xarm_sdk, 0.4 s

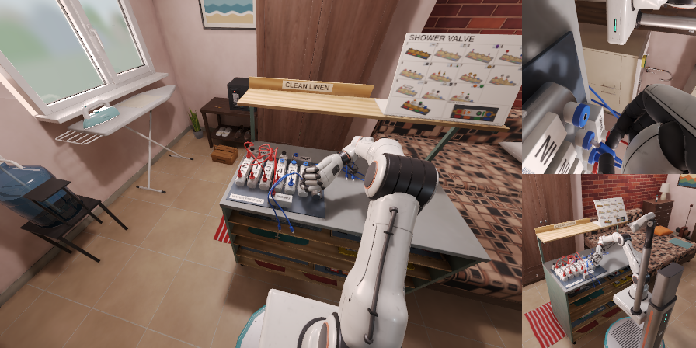R 617 132 963, 16 83 -53, -99 16 -5, 0, tips 26 50 155, 26 79 155, 9 64 88, -14 61 79, -32 60 72. Base. Head 14 43. Camera 23 176 1541, 71 17 -69, 23 -97 0
arm.set_servo_cartesian([616.6, 132.3, 962.5, -174.4, 58.1, -94.4])
arm.set_gripper_position(0)
arm.move_thumb(25.9, 50.5, 154.8)
arm.move_index(26.1, 78.8, 155.4)
arm.move_middle(9.1, 64.3, 88.5)
arm.move_ring(-14.4, 61.3, 78.8)
arm.move_little(-31.7, 59.8, 71.5)
base.move(0.0, 0.0, 0.0)
head.move(13.5, 43.4)

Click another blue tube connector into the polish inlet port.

arm.set_servo_cartesian([616.8, 128.7, 959.7, -174.4, 58.0, -94.5])
arm.set_gripper_position(2)
arm.move_thumb(28.7, 67.4, 146.5)
arm.move_index(29.0, 64.1, 147.7)
arm.move_middle(9.1, 64.3, 88.3)
arm.move_ring(-14.5, 62.0, 78.0)
arm.move_little(-30.8, 59.8, 72.3)
base.move(-0.1, -0.1, 0.0)
